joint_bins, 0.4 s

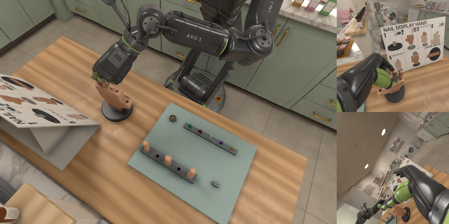R joints 22 35 20 108 -90 51 -121, 521 -300 341, 32 93 17, 94 -33 5, 96, tips 15 -12 123, 21 106 124, 4 106 125, -13 107 122, -28 104 102. L joints 78 25 -62 77 52 -65 73, 673 62 197, 15 -51 -84, -97 -25 -3, 5, tips 16 -32 124, 16 -59 125, 6 -45 63, -10 -43 55, -22 -42 51. Torso joints 438. Base. Camera 806 459 643, -36 -33 -87, -69 72 1

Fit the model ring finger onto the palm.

128 128 128 128 128 128 128 255 128 128 128 128 128 128 128 128 128 128 128 128 128 128 128 128 128 128 128 128 128 128 17 128 141 131 126 115 132 128 128 128 128 128 128 128 128 128 128 128 128 128
